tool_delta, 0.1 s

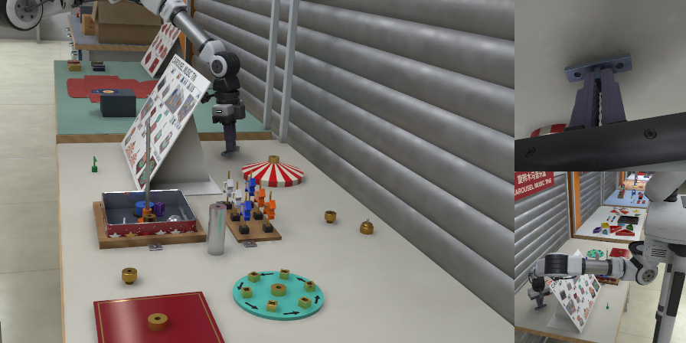R -41 477 1658, 13 99 -5, 39 0 92, 5. Base. Camera 509, 2 31 95, 100 -7 0

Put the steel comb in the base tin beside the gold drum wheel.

R486497464500497498495 B500500500
